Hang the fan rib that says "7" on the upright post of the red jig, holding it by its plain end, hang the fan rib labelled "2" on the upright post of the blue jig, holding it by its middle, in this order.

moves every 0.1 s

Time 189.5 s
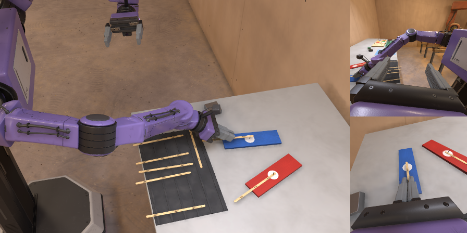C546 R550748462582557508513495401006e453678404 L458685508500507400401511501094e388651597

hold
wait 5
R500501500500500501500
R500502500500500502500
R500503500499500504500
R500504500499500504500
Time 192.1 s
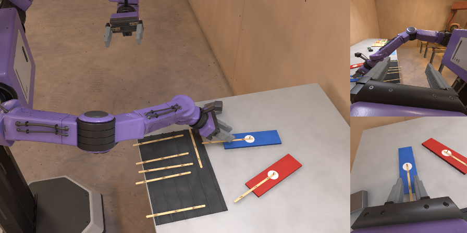C546 R548744462578562507513495401030e453674403 L458685508500507400401511501094e388651597

R466460493
R459464491
R457469491
R461476491
R468482493
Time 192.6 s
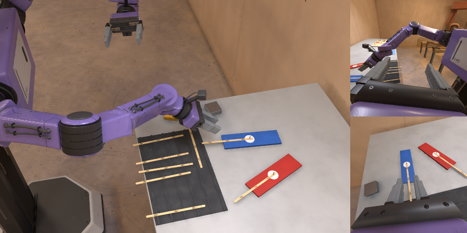C546 R534730459578562507513495401030e448663391 L458685508500507400401511501094e388651597

R477488495
R486493497
hold
hold
hold
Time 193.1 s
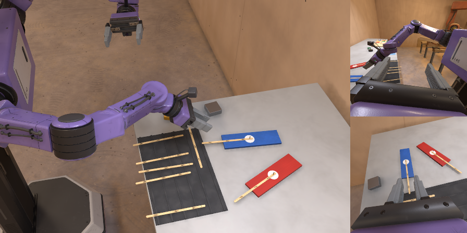C546 R528727457578562507513495401030e445660387 L458685508500507400401511501094e388651597

hold
hold
hold
hold
hold
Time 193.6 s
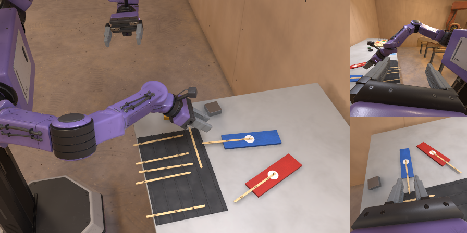C546 R528727457578562507513495401030e445660387 L458685508500507400401511501094e388651597

hold
hold
hold
hold
hold
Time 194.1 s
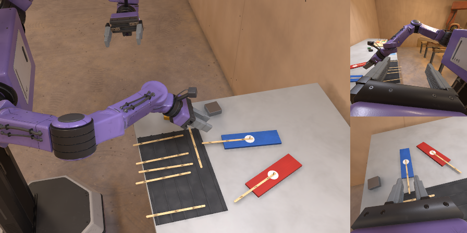C546 R528727457578562507513495401030e445660387 L458685508500507400401511501094e388651597

done
